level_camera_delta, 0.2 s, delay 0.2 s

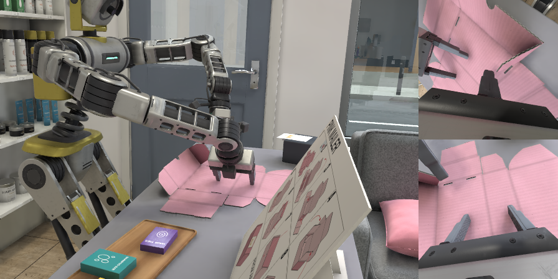R 83 374 1044, 17 74 65, 97 0 -26, 84. L 35 334 1160, -2 90 -44, -17 43 89, 0. Base. Camera 392, 1 25 97, 100 -3 0

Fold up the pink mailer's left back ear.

R500518502498500500501 L557510518519451510515 B500500500
